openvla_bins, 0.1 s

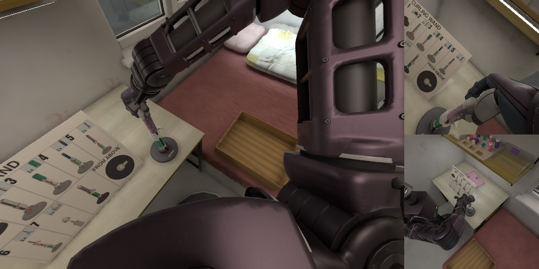R -185 -61 410, -3 55 83, -90 -38 21, 20, tips 14 20 104, 20 49 105, 5 55 105, -9 34 53, -18 34 47. Base. Camera 1359, 0 -50 -87

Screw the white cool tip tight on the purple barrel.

127 128 127 128 128 128 15 128 130 128 128 127 127 128 127 127 128 128 127 128 128 128 128 128 128
